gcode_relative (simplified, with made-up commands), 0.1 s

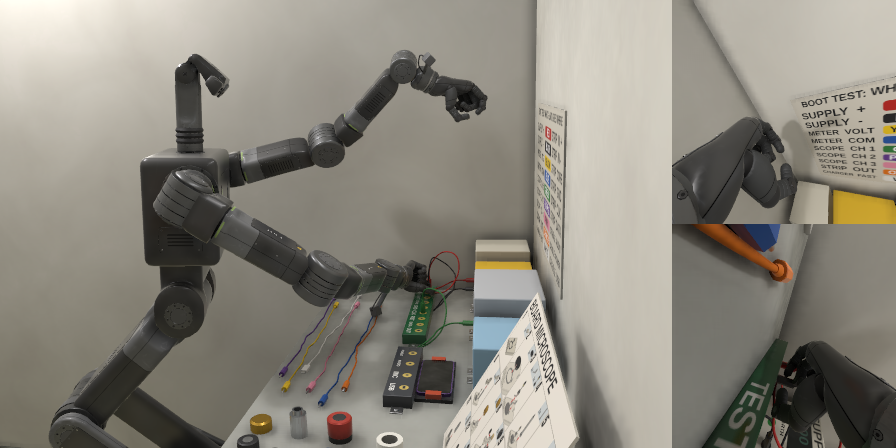R 626 139 787, 90 13 -41, -13 99 5, 9, tips 17 30 106, 18 64 108, 6 43 72, -10 41 65, -21 39 59. L 724 55 1259, 38 -21 -90, -91 -26 -33, 8, tips 18 -30 106, 18 -64 108, 6 -43 74, -10 -40 66, -22 -39 59. Base. Camera 267 -1493 1339, 6 98 -21, 100 -7 -5

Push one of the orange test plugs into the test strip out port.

T1 G91 G1 X-8.3 Y-0.8 Z2.6 A0.0 B0.0 C0.0 S8.9
T2 G91 G1 X0.4 Y0.2 Z-0.3 A0.0 B0.0 C0.0 S8.7
